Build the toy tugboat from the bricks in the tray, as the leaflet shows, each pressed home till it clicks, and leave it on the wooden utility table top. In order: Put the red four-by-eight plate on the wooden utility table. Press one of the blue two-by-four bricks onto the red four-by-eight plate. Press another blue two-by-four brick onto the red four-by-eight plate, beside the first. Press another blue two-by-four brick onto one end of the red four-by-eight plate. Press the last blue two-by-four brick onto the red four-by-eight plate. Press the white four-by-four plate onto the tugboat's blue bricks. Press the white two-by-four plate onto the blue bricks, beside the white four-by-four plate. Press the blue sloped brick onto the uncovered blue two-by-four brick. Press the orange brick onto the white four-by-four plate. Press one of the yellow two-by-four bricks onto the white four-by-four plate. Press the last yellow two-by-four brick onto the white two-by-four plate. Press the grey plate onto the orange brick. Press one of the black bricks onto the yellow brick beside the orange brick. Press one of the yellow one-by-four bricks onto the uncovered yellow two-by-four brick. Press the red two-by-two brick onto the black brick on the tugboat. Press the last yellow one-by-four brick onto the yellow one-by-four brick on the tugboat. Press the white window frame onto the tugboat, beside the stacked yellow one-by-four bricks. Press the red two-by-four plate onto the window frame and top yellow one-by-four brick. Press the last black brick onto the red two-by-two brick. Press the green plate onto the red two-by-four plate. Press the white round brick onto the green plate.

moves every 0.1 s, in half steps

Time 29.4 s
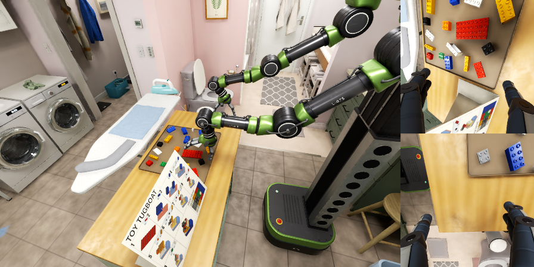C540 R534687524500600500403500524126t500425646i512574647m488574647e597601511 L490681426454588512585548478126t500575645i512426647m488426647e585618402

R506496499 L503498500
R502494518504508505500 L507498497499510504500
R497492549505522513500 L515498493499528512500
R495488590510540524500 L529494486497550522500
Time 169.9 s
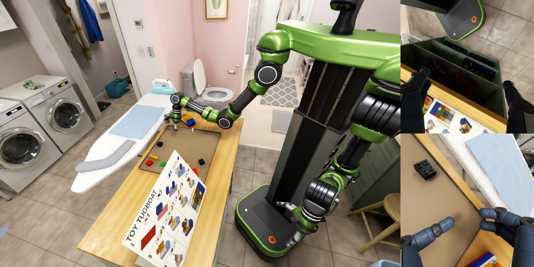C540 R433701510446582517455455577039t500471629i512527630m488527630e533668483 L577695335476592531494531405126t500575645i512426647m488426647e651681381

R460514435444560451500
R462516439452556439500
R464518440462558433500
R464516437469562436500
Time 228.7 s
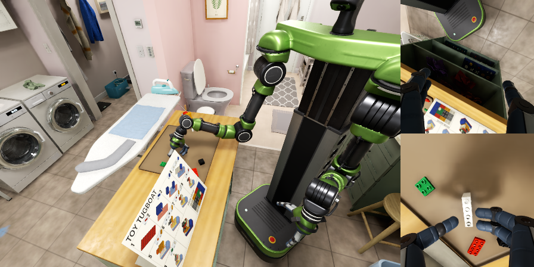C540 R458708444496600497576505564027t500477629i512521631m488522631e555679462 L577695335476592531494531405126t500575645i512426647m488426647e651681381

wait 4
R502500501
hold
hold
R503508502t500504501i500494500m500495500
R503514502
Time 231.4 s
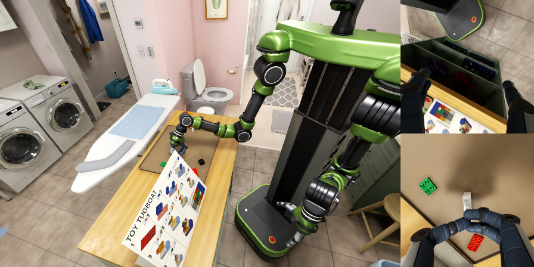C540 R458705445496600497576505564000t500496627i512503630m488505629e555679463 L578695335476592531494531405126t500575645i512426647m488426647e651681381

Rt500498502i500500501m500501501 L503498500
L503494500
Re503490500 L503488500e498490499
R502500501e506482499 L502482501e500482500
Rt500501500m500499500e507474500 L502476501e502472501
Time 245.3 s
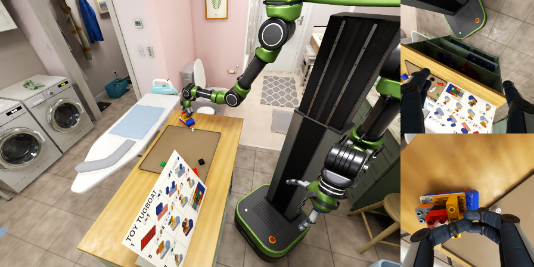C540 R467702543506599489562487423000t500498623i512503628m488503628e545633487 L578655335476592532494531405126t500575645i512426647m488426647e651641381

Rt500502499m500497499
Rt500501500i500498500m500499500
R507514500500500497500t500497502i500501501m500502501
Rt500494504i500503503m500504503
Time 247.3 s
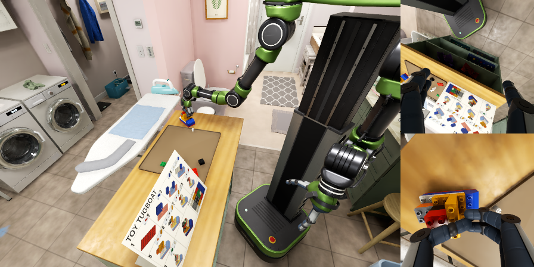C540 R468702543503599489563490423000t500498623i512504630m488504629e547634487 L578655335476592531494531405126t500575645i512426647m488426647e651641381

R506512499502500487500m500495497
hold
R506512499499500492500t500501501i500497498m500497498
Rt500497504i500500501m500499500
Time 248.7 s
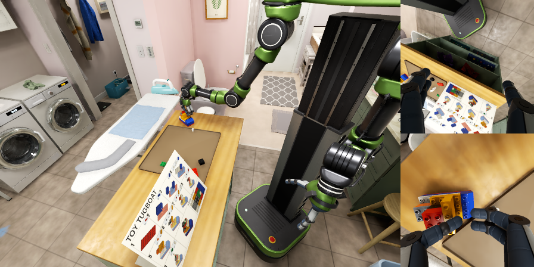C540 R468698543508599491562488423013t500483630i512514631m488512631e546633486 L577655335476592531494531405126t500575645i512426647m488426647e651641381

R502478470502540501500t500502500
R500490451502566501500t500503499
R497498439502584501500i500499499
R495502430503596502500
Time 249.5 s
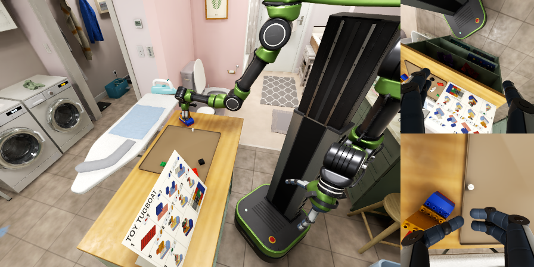C540 R466697525498600491482490402010t500486630i512513631m488513631e543634479 L577655335476592531494531405126t500575645i512426647m488426647e651641381

R496504426503602502500
R495500428504600512500
R497498429504598522500
R500496431503594534500
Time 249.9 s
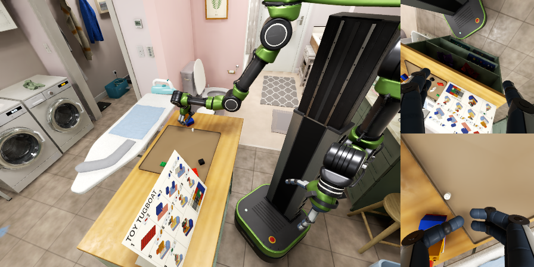C540 R465698513489599496433490427010t500486630i512513631m488513631e541634476 L577655335476592531494531405126t500575645i512426647m488426647e651641381

R502494432501592543500
R503494431494592543500
R501494430485592541500
R498498430477592533500
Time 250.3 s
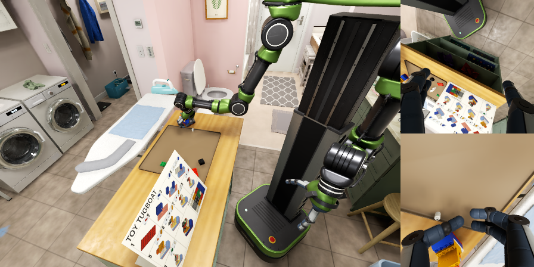C540 R464697502467594507410470469010t500486630i512513631m488513631e550638471 L578655335476592531494531405126t500575645i512426647m488426647e651641381

R497502429468592524500
R495504430461592517500
R497506429457592509500
R495506430456592500500
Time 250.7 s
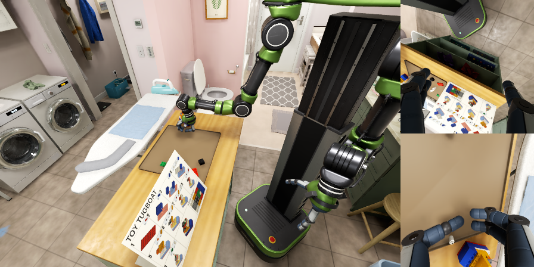C540 R463697490460591509412459523010t500486630i512513631m488513631e554639470 L577655335476592531494531405126t500575645i512426647m488426647e651641381

R494506429456592493500
R492510433457590481500
R492512433461590472500
R492516435466588461500
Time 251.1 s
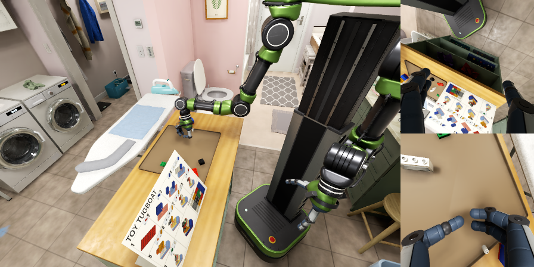C540 R462699479471595505434476571010t500486630i512513631m488513631e550638470 L577655335476592531494531405126t500575645i512426647m488426647e651641381

R491516437473588456500
R492516435477590459500
R492512433482594467500
R495510428488598479500
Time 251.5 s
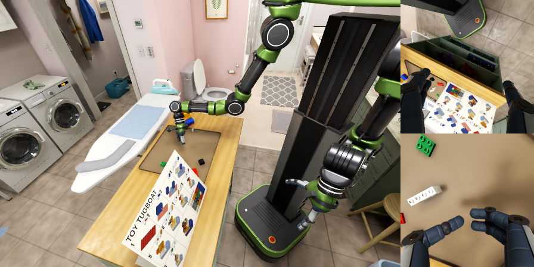C540 R460702468494600500475498597010t500486630i512513631m488513631e543635470 L577655335476592531494531405126t500575645i512426647m488426647e651641381

R498508427491600489500
R499506426492600497500
R498504427494602501500
R498504427495598504500
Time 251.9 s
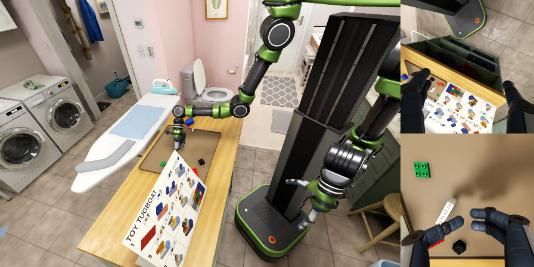C540 R459704456499600498530502595010t500486630i512513631m488513631e551638467 L577655335476592531494531405126t500575645i512426647m488426647e651641381

R497504432495594504500
R497504442497578505500
R496504453497562505500
R498510472498538503500
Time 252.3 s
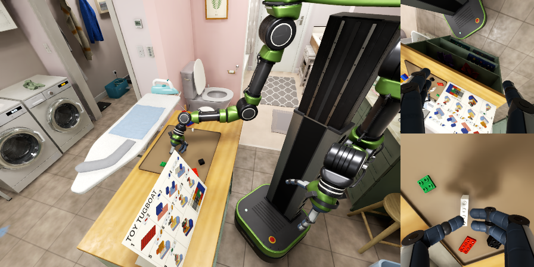C540 R458705446496600497570505571010t500486630i512513631m488513631e559640463 L577655335476592531494531405126t500575645i512426647m488426647e651641381

R500516486499520502500
R502518497
R503514500
hold
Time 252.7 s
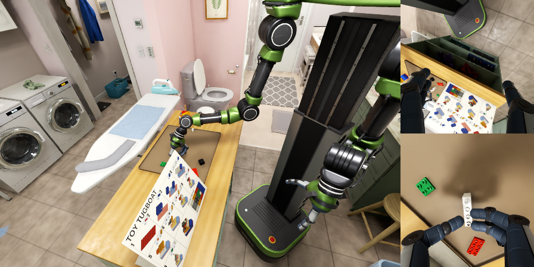C540 R458707445495600497576505565010t500486630i512513631m488513631e559640463 L577655335476592531494531405126t500575645i512426647m488426647e651641381

hold
hold
hold
R503508502500502500500
R505516503
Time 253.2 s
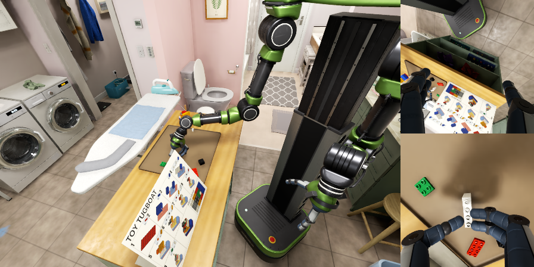C540 R458708445495600497576505564010t500486630i512513631m488513631e559640463 L577655335476592531494531405126t500575645i512426647m488426647e651641381

R505520503
R503514502500502500500
R503508500
hold
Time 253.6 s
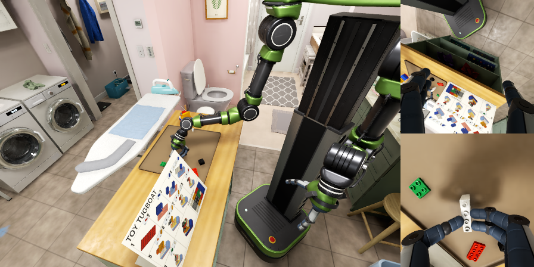C540 R458711445496600497577505564010t500486630i512513631m488513631e559640463 L577655335476592531494531405126t500575645i512426647m488426647e651641381

hold
hold
Rt500504500i500496500m500495500
Rt500505500i500495500
Rt500505500i500495500m500494500
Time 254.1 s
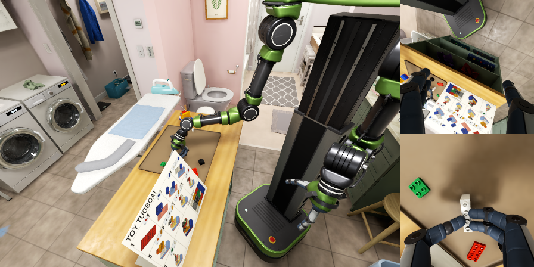C540 R458711445496600497577505563003t500489630i512510631m488510631e559640463 L577655335476592531494531405126t500575645i512426647m488426647e651641381

Rt500505500i500495500m500494499
Rt500503498i500499499m500498498
Rt500507495i500496497m500495496
R502500501t500510491i500494495m500493494
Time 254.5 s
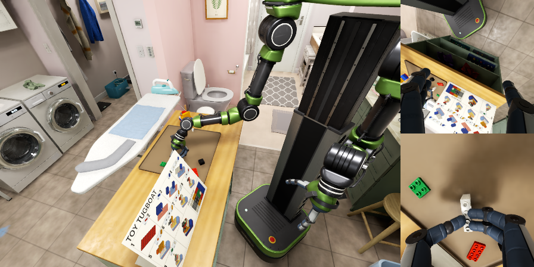C540 R459711445496600497577505564003t500489630i512509631m488509631e559640463 L577655335476592531494531405126t500575645i512426647m488426647e651641381

Rt500511492i500493496m500492495
Ri500492496m500491495
hold
R502496501
R502484501
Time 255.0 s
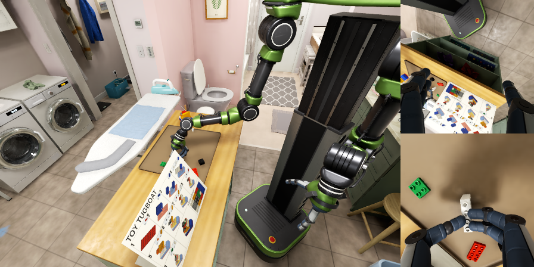C540 R458711445496600497577505564003t500489630i512509630m488509631e559640463 L577655335476592531494531405126t500575645i512426647m488426647e651641381

R502472501
R503462500
R503462500
R503472500
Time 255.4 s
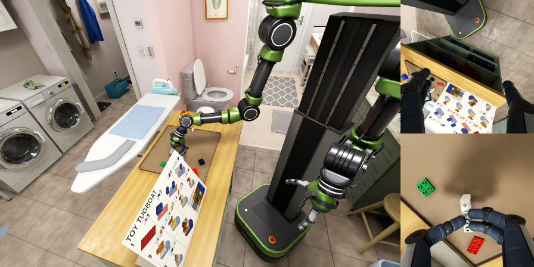C540 R458705445495600497577505563003t500489630i512509630m488509631e560640463 L577655335476592531494531405126t500575645i512426647m488426647e651641381

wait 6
R502498501
hold
hold
R502490511499482502500
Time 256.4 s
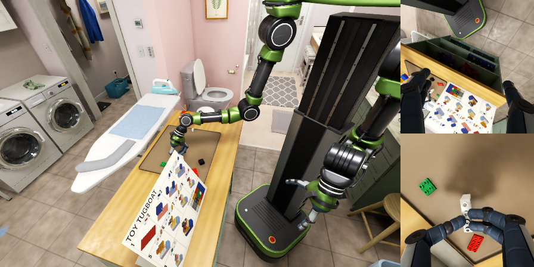C540 R458704445496600497577505563003t500489630i512509630m488509631e560640463 L577655335476592531494531405126t500575645i512426647m488426647e651641381

R504482522499460502500
R504476542500434500500
R505476558500416500500
R506478568500406500500
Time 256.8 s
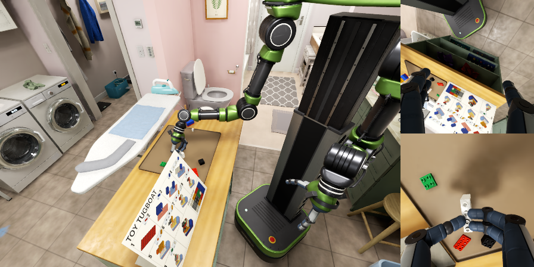C540 R459702450496600496556505583003t500489630i512509630m488509631e557640464 L578655335476592531494531405126t500575645i512426647m488426647e651641381

R507482573499402502500
R507482573499400504500
R509482573502402511500
R510478569508406523500
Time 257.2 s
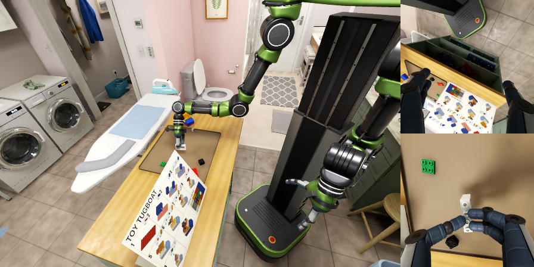C540 R460699462496600495504506600003t500489630i512509630m488509631e548637469 L577655335476592531494531405126t500575645i512426647m488426647e651641381

R512476565512412535500
R513474561518416547500
R515474558523420553500
R514474556532422552500
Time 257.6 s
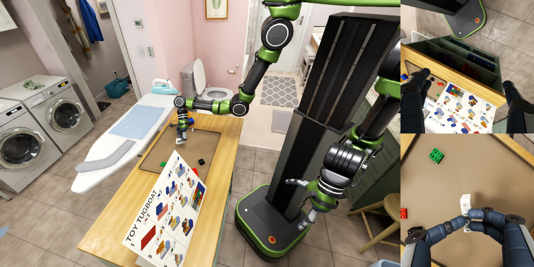C540 R461695473475597496457492590003t500489630i512509630m488509631e551638470 L577655335476592531494531405126t500575645i512426647m488426647e651641381

R513476558541422546500
R510478561549422535500
R511480564554420524500
R510480566558420512500
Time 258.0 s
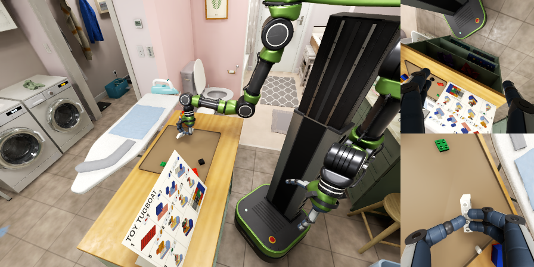C540 R462692483454589503429461558003t500489630i512509630m488509631e558640469 L577655335476592531494531405126t500575645i512426647m488426647e651641381

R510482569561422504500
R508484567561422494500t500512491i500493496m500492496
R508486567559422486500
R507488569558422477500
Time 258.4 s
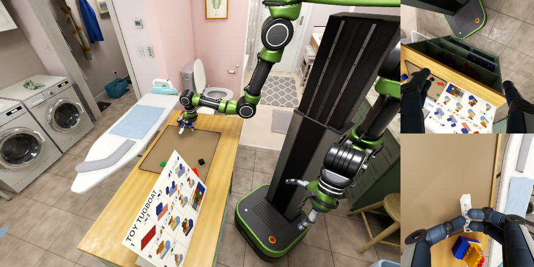C540 R463689494451586511414450507003t500489630i512509630m488509631e559640469 L577655335476592531494531405126t500575645i512426647m488426647e651641381

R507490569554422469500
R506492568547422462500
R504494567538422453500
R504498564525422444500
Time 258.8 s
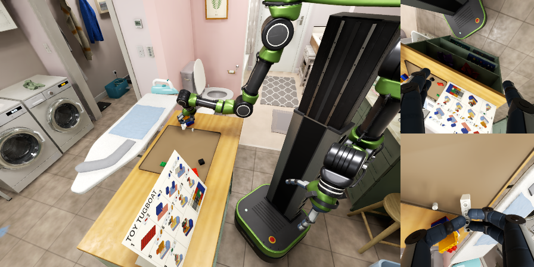C540 R464688505462591515414471457000t500491629i512509630m488508631e554639470 L577655335476592531494531405126t500575645i512426647m488426647e651641381

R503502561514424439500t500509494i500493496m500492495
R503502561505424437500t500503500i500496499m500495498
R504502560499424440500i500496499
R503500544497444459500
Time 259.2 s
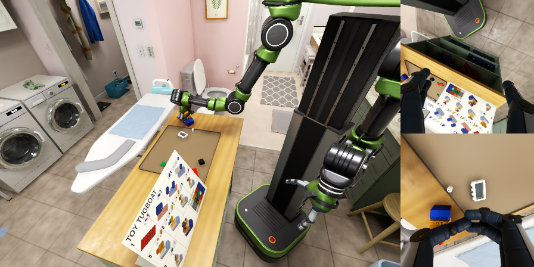C540 R464689515489599510436500423000t500497625i512504628m488503629e543635474 L577655335476592531494531405126t500575645i512426647m488426647e651641381

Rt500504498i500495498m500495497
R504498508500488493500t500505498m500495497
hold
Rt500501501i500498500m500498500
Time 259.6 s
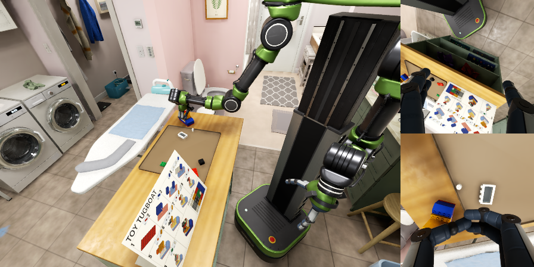C540 R465689518498600508448505415000t500498625i512504629m488503629e540633475 L577655335476592531494531405126t500575645i512426647m488426647e651641381

Rt500497503i500501501m500500501
Rt500496504i500502502m500501502
Rt500486512i500508506m500508506
Rt500464520i500530519m500533518
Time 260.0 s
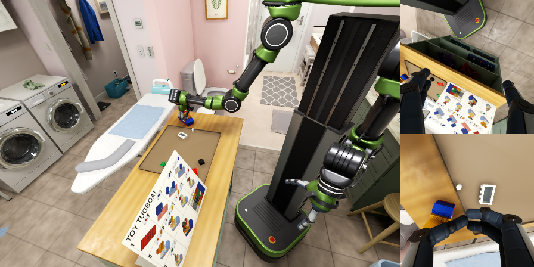C540 R465689518498600508448506415002t500490634i512509634m488508634e540633475 L577655335476592531494531405126t500575645i512426647m488426647e651641381

Rt500448519i500551519m500550519
Rt500444508i500552512m500555511
Ri500543499m500542499
Ri500525496
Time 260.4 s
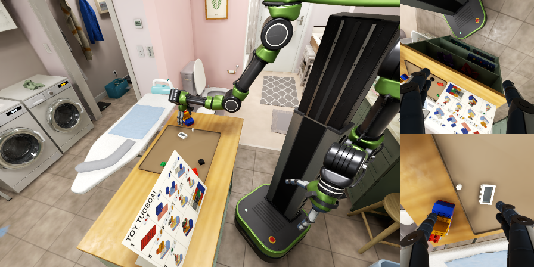C540 R465689518497600508448506415117t500431648i512565649m488566649e540633475 L577655335476592531494531405126t500575645i512426647m488426647e651641381

Rt500491497i500513496m500512496
hold
R501500498500494503500t500503499i500496499m500495500
R500508493501480508500t500511500i500489500m500488500
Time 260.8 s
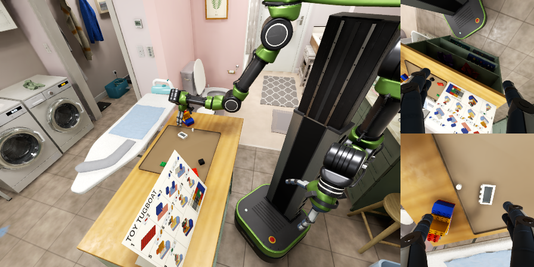C540 R465689518497600508449505414125t500428646i512570647m488570647e540633475 L577655335476592531494531405126t500575645i512426647m488426647e651641381

R498520486503460517500t500512500i500489500m500488500
R495532479503438527500t500511499i500489499m500489499
R494542474502420536500t500510499i500490499m500489499
R493546473497412539500t500511500i500489500m500488500
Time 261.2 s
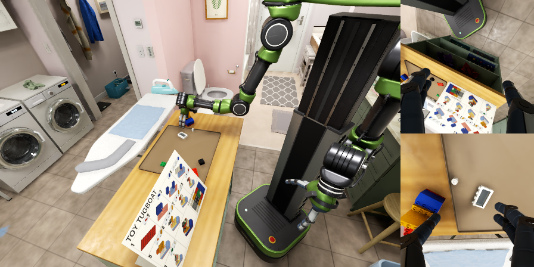C540 R463695515481598505480501402095t500443645i512556646m488554646e551638472 L577655335476592531494531405126t500575645i512426647m488426647e651641381

R491548471493408541500t500512500i500488500m500489500
R488548472485408541500t500504501i500496501m500497501
R487550474482408539500t500501500i500499500m500499500
R487548476479412537500t500502500i500499500m500498500
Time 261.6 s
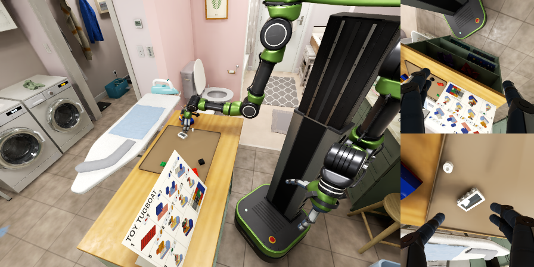C540 R460703509464592482532494406082t500450646i512550647m488548647e565641469 L578655335476592531494531405126t500575645i512426647m488426647e651641381

R488544482480420532500t500509500i500493500m500492500
R490536490480434528500t500503500i500497500m500498500
R491528496485450521500t500505500i500496500m500496500
R496518499491470513500t500498500i500500499m500502500
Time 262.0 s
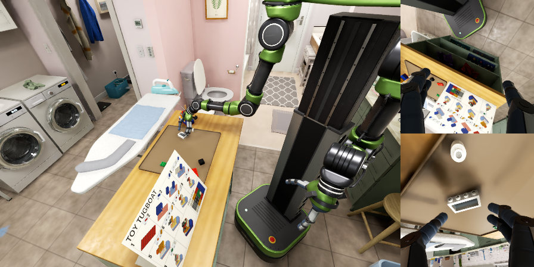C540 R458709507463583459565491424072t500455646i512545647m488544647e563641473 L577655335476592531494531405126t500575645i512426647m488426647e651641381

R500512500495484507500
R503510500i500501500
R503508500
R503508500
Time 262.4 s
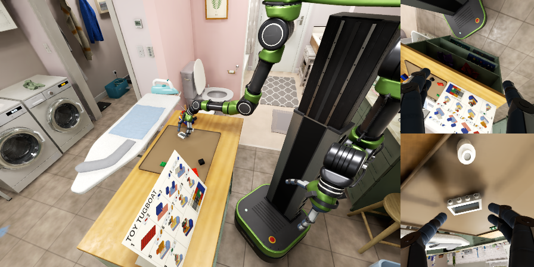C540 R458711506463582456568491427075t500454646i512546647m488545647e561640475 L577655335476592531494531405126t500575645i512426647m488426647e651641381

R503508500
R503514500
R503518500
R503520500
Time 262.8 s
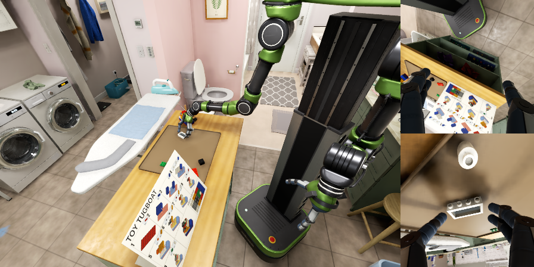C540 R458714506463582456568491427075t500454646i512546647m488545647e561640475 L577655335476592531494531405126t500575645i512426647m488426647e651641381

R503518500
R503512500
hold
hold
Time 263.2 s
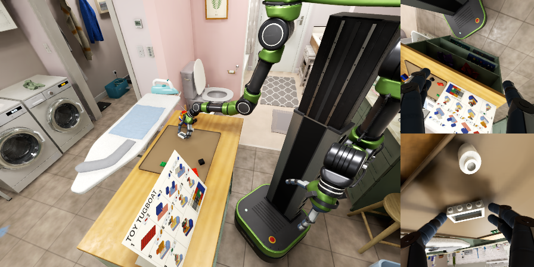C540 R458716506463582456568492427075t500454646i512546647m488545647e560640475 L577655335476592531494531405126t500575645i512426647m488426647e651641381

R503502500
hold
Ri500499500m500499500
R503504500t500504500i500495500m500495500
R503506500498502499500
Rt500505500i500495500m500495500
Ri500495500m500495500
